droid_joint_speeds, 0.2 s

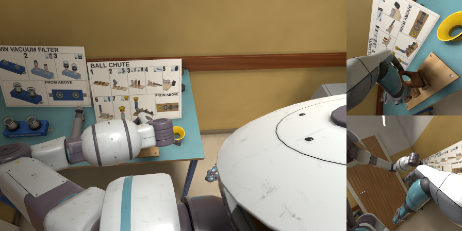R joints -26 35 -2 131 115 -66 -27, 186 -75 1003, -52 79 -32, 70 61 38, 119, tips 21 -14 152, 30 130 154, 6 130 154. L joints 57 49 -86 127 9 -105 62, 502 228 911, 2 56 -83, -100 2 -1, 33, tips 22 -21 153, 22 -93 155, 9 -56 78. Torso joints 569. Base. Camera -41 171 1803, 57 -11 -81, -12 -99 5

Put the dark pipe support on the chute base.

[0.00, 0.00, 0.00, 0.00, 0.00, 0.00, 0.00, 0.00, 0.000, 0.000, 0.000, 0.000, 0.000, 0.000, 0.000, 0.000, 0.000, -0.02, -0.01, -0.02, -0.03, -0.03, 0.01, 0.00, 0.85, 0.000, 0.000, 0.000, 0.000, 0.000, 0.000, 0.000, 0.000, 0.000, 0.000, 0.000, 0.000, 0.00]
